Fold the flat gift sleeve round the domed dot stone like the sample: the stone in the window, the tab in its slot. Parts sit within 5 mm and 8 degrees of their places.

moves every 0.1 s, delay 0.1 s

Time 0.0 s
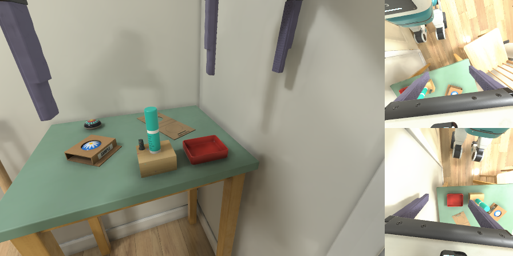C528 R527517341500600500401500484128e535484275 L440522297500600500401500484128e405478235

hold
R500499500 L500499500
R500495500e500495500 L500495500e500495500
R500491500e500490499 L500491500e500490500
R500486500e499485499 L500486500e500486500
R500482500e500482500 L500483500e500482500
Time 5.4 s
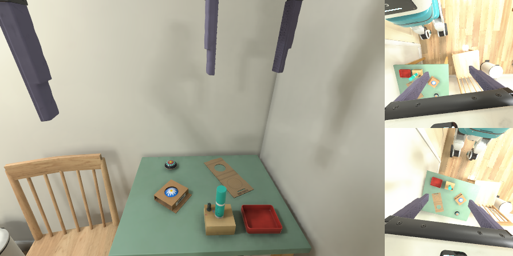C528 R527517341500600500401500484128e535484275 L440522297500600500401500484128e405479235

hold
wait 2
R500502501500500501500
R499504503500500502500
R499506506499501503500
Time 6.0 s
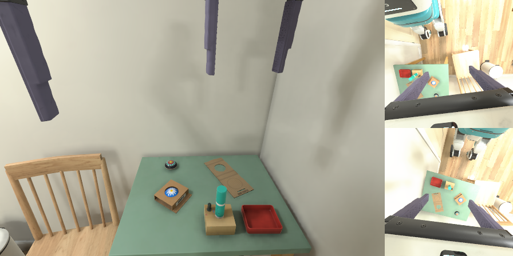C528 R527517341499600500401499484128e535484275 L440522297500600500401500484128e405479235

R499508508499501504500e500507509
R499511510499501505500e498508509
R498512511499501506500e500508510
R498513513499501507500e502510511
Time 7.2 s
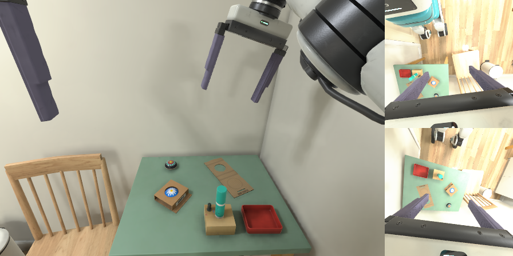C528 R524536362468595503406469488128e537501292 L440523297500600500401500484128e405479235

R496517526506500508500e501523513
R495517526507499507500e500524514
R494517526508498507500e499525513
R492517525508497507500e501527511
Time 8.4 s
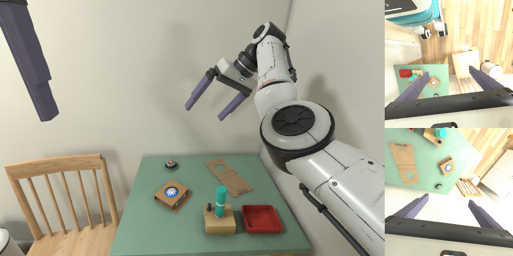C528 R508560386443580520422456456128e538537304 L440522297500600500401500484128e405479235

R475530497507487502500e500531501 Le500500500
R474531494506486501500e501530499
R474531491505486502500e503527500
R474531487504486502500e501526498
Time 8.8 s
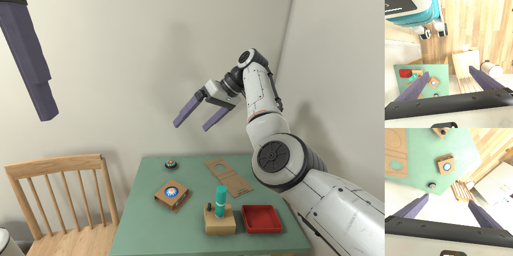C528 R497574385438577515434460437128e539550304 L440522297500600500401500484128e405478235

R475530484503487502500e500525497
R475529482502488503500e500524497
R477527482501488503500e501519496
R480526481500489502500e501517496
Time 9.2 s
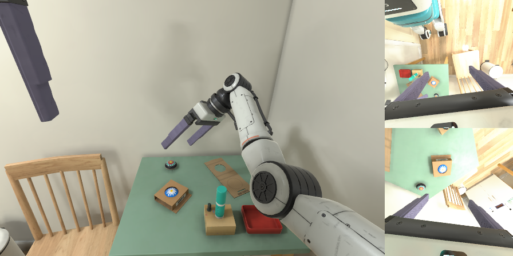C528 R486587378434575506449461424128e539560302 L440523297500600500401500484128e405479235

R483523482500491502500e502517496
R485520483500492503500e501515497
R487516485499493502500e501510496
R490513487499494502500e501508497
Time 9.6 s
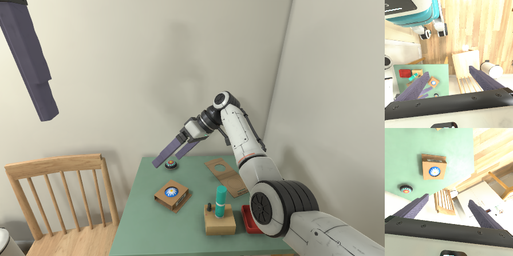C528 R478597370431573496461459417128e539566301 L440522297500600500401500484128e405479235

R493510490500496501500e501508498
R496506494500498501500
R498502498
hold
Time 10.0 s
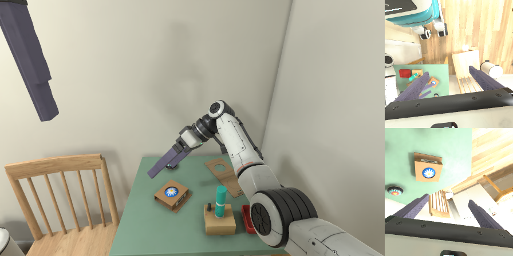C528 R476600366431572493466458416128e539568300 L440522297500600500401500484128e405479235

R500500500
hold
hold
R495501491502501499494 L498510501500493500500e494504502
R491503481505503499485 L496520502500486500500e487510504
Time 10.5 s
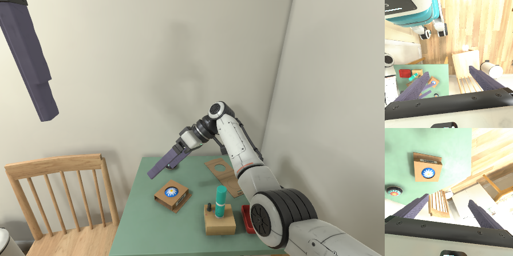C528 R475601365431572494465460415128e538571298 L440524297500600500402500480128e404479235

R487505471507505498500e496549472 L494529503500480500500e482514506
R484505466508506498475e506548471 L494534503500476500500e482515505
R482505461509505498500e511543471 L495538503500473500500e482516504
R481506459509505499490e507537469 L494539503500472500496e483516504
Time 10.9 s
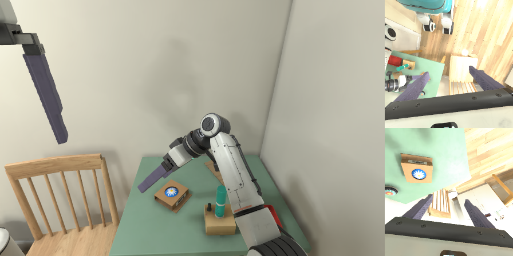C528 R468603350434574509457472414103e539592286 L437538299500600500415500447128e397486237

R481506459509506499500e502532467 L493540504500472500500e484516505
R481505460509506498490e506526472 L492540504500472500500e485517505
R481504460509506498500e506521474 L493539504500472500500e486517505
R482505459509506498491 L494539504500472500500e487517506
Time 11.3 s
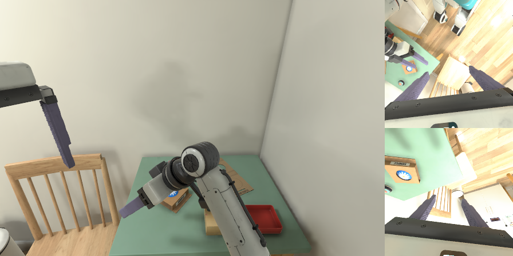C528 R460605332438573527448486416083e541604272 L434556301500600500445500417124e390493240

R482504460509505499500 L494539504501472500500
R483504463509505499495 L493537503501474500500e491514504
R487503470507504499500 L494530502500479500500e491515505
R490503478505503499500 L496522502500484500500e492515505
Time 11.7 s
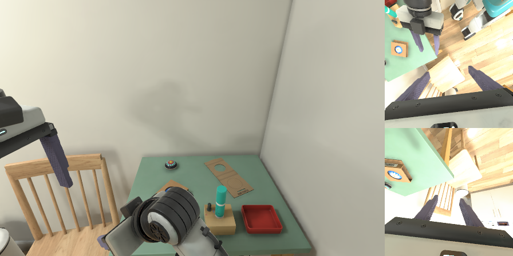C528 R453607317442570541441498420069e540611260 L431572302500600500480500402124e386499243

R494502488502502499500 L498511502500491500500e495510504
L500503501
hold
hold
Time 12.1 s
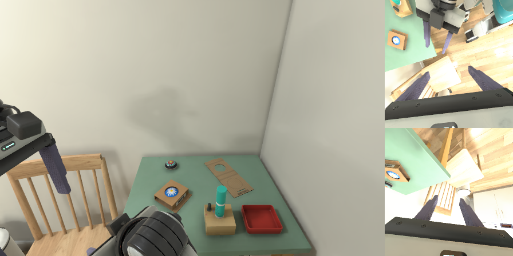C528 R452607313443570544439500421069e539611258 L431575302500600500488500401124e385502244

hold
hold
B503500500
B512500500
B526500500
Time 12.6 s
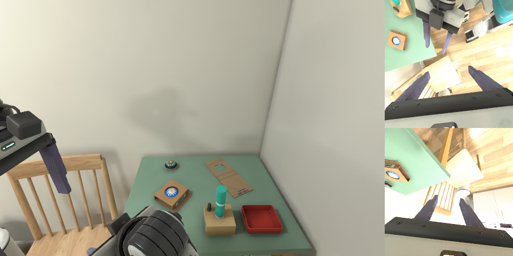C528 R452607314443570544439500421069e539611260 L431575303500600500488500401124e385502245

B540500500
B550500500
R500501501 B556500499
B559500499
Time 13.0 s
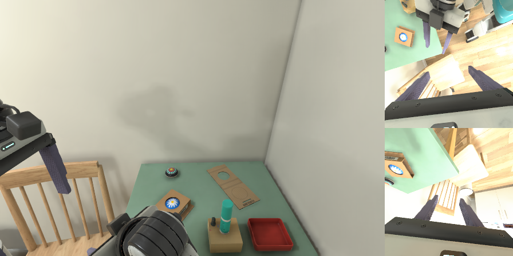C528 R452607313443570544439500421069e539611262 L431575302500600500488500401124e384502247

B558500500
B553500500
L500500499 B544500500
B532500500
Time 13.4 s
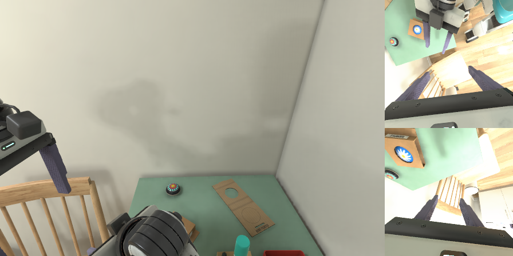C528 R452607313443570543439500421069e539611260 L431575302500600500488500401124e385502245

B518500500
B506500499
B499500493
B498500484
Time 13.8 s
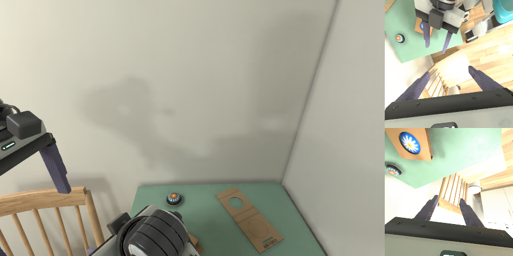C528 R452607313443570543439500421069e539611258 L431575302500600499488499401124e385502244

B500500474
B501500464
R501500501 B501500455
L501500500 B500500448
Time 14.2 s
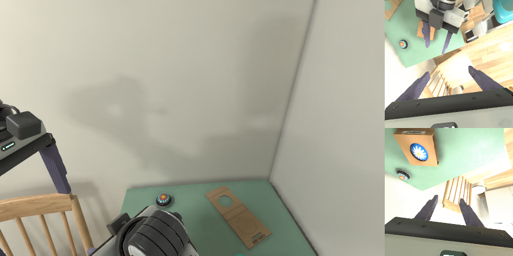C528 R452607313443570543439500421069e540611258 L431575302500600500488500401124e386502246

R501500500 L501500501 B500500442
B500500435
B500500430
L501500500 B500500426
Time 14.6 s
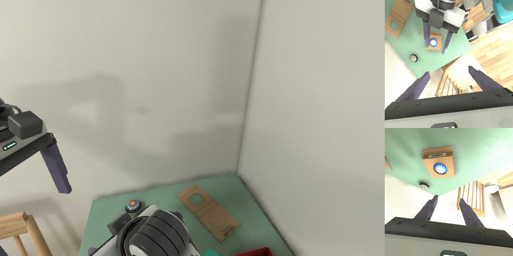C528 R452607313443570543439500421069e541611257 L431575303500600500488500401124e386502247

R501500500 B500500423
B500500421
B500500420
B500500421
